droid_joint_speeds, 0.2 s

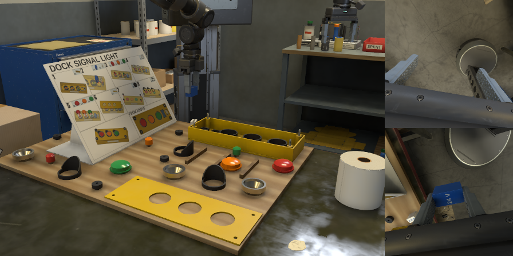R joints 86 3 -122 138 -70 -26 -3, 271 -117 109, 0 0 -100, -70 71 0, 49. L joints -17 120 3 136 -58 8 144, 319 464 283, 0 0 -100, 0 -100 0, 110. Torso joints 830. Base. Camera 1626 -450 458, -91 22 -34, 24 97 0

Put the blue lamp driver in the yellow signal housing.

[0.00, 0.01, 0.00, 0.00, 0.00, 0.00, -0.01, 0.63, -0.04, 0.01, 0.02, -0.02, 0.01, 0.00, 0.00, 0.00, 0.000, 0.000, 0.000, 0.22]
